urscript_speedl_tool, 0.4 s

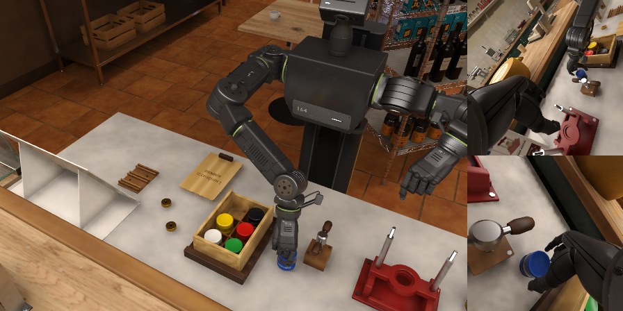R 153 865 637, 2 98 21, -11 21 -97, 43, tips 12 1 105, 13 77 105, 6 36 62, -8 34 56, -18 32 50. L 408 613 616, -1 100 0, 88 1 48, 35, tips 12 -7 105, 12 -72 106, 5 -37 62, -8 -34 55, -18 -33 50. Base. Camera 1712, 0 64 77, 100 -1 0

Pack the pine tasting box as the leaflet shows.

speedl(in_tool([-0.001, 0.001, 0.011, 0.00, 0.00, 0.00]), a=5) # right
rq_move(120) # right
set_thumb([0.000, 0.000, 0.000]) # right
set_index([0.000, -0.004, 0.000]) # right
set_middle([0.000, 0.000, 0.000]) # right
set_ring([0.000, 0.000, 0.000]) # right
set_little([0.000, 0.000, 0.000]) # right
speedl(in_tool([0.000, 0.000, 0.000, 0.00, 0.00, 0.00]), a=5) # left
rq_move(144) # left
set_thumb([0.000, 0.000, 0.000]) # left
set_index([0.000, 0.000, 0.000]) # left
set_middle([0.000, 0.000, 0.000]) # left
set_ring([0.000, 0.000, 0.000]) # left
set_little([0.000, 0.000, 0.000]) # left
set_base([0.000, 0.000, 0.000])
